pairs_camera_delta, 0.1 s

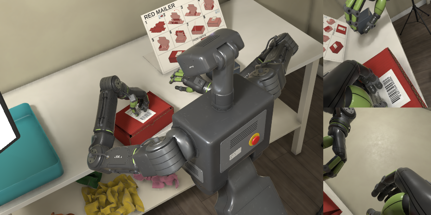R 56 -97 1864, -68 4 74, -57 -66 -49, 22, tips 15 28 124, 21 65 125, 4 65 125, -13 65 122, -27 68 109. L -87 15 1843, 10 75 65, -71 51 -48, 23, tips 15 -28 124, 21 -66 126, 4 -65 125, -13 -67 122, -27 -69 109. Base. Camera 1391, -9 -71 -69

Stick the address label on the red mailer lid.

R: position x=-15 y=+22 z=-14 rotation rx=-1.2 ry=+1.4 rz=+0.2 grip=+28 thumb thumb_x=+0 thumb_y=-14 thumb_z=+0 index index_x=+0 index_y=+14 index_z=+0 middle middle_x=+0 middle_y=+14 middle_z=+0 ring ring_x=+0 ring_y=+12 ring_z=+0 little little_x=+0 little_y=+14 little_z=+0 | L: position x=+0 y=+0 z=+0 rotation rx=+0.0 ry=+0.0 rz=+0.1 grip=-1 thumb thumb_x=+0 thumb_y=+0 thumb_z=+0 index index_x=+0 index_y=+0 index_z=+0 middle middle_x=+0 middle_y=-1 middle_z=+0 ring ring_x=+0 ring_y=+0 ring_z=+0 little little_x=+0 little_y=-1 little_z=+0 | base forward=+0 left=+0 turn_left=+0.0
